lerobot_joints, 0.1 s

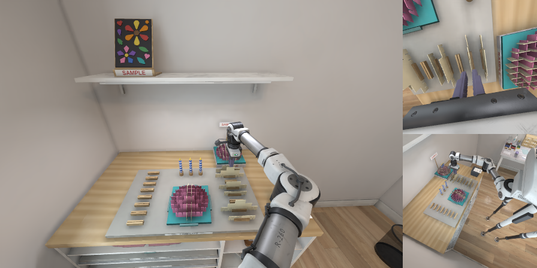R joints 52 93 -89 68 -87 93 -75, 842 -195 130, -1 0 -100, 100 2 -1, 12. Torso joints 677. Base. Camera 261 -3 654, 87 -3 -49, -4 -100 0
{"j1.pos": 52.0, "j2.pos": 93.4, "j3.pos": -89.2, "j4.pos": 68.2, "j5.pos": -87.0, "j6.pos": 92.6, "j7.pos": -74.9, "grip.pos": 11, "t1.pos": 676.6, "forward.pos": 0.0, "left.pos": 0.0, "turn_left.pos": 0.0}

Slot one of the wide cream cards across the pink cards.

{"j1.pos": 51.8, "j2.pos": 92.7, "j3.pos": -89.7, "j4.pos": 67.1, "j5.pos": -87.8, "j6.pos": 91.4, "j7.pos": -74.7, "grip.pos": 11, "t1.pos": 676.6, "forward.pos": 0.1, "left.pos": 0.2, "turn_left.pos": 0.0}
